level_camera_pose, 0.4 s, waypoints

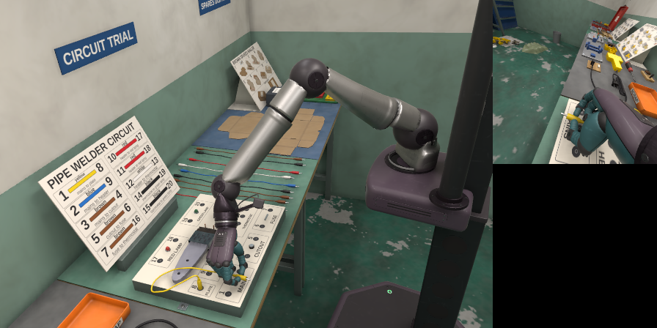R -66 751 715, 31 94 -15, -44 0 -90, 0, tips 18 35 106, 19 55 107, 6 44 65, -10 41 59, -22 40 53. Base. Camera 1591, -3 50 87, 100 7 0
R484688429531594485456500410000t500500500i500500500m500500500r500500500l500500500 B500500500

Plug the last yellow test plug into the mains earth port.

R483687429531594484456500410000t500502499i500497498m500500501r500499500l501499500
